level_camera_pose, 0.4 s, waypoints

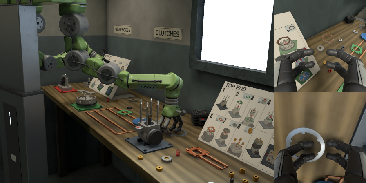R 166 542 1409, 0 100 0, -76 0 -64, 28, tips 18 -22 130, 18 22 131, -18 22 130, -18 -22 130. L -161 348 2042, 79 59 -14, -17 0 -98, 28, tips 19 22 131, 18 -22 131, -18 -23 130, -18 22 131. Base. Camera 548, 0 23 97, 100 -1 0
R542636602500600500424500436028t500500500i500500500m500500500r500500500 L460587761579559486483500402028t500500500i500500500m500500500r500500500 B500500500

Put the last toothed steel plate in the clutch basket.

R542638603500600500424500436027t500501500r500499501 L460587761580559486483499401028i500500501
